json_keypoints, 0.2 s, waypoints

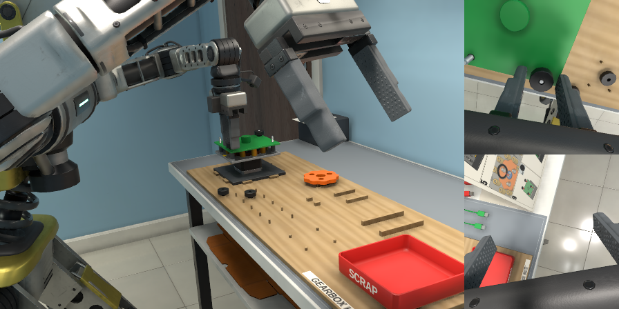R 470 -514 289, 37 -41 -83, -74 -67 0, 110. L 395 175 107, 0 0 -100, 33 -94 0, 34. Base. Camera 328 -906 378, 6 96 -27, 99 -8 -8
{"right": {"points": [425.4, -464.3, 388.5, 518.2, -470.2, 288.6, 421.7, -557.3, 288.7]}, "left": {"points": [395.4, 175.3, 226.7, 404.1, 149.8, 106.8, 386.2, 200.5, 106.7]}, "base": [0.0, 0.0, 0.000]}

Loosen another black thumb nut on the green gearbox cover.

{"right": {"points": [425.5, -464.5, 388.7, 518.2, -470.0, 288.6, 421.9, -557.3, 288.7]}, "left": {"points": [395.7, 175.5, 226.8, 390.7, 149.0, 106.8, 400.2, 201.9, 106.7]}}
